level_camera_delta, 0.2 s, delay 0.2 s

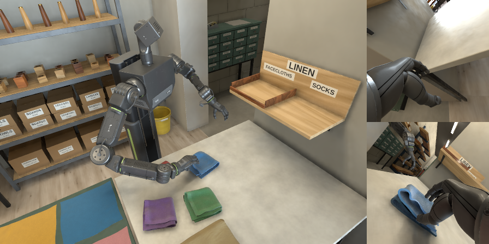R -24 860 805, 43 82 38, 61 -58 54, 42, tips 12 12 105, 18 66 106, 3 67 105, -11 67 102, -23 69 92. L 184 865 1218, 12 99 -7, -85 13 51, 59, tips 13 -3 104, 18 -76 105, 3 -75 105, -11 -76 102, -23 -77 91. Base. Camera 907, -4 58 81, 100 8 0

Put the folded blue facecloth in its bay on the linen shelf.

R493490494498500503503t500499500i500502500m500501500r500502500l500502500 L500500500500500500501t500500500i500500500m500500500r500500500l500500500
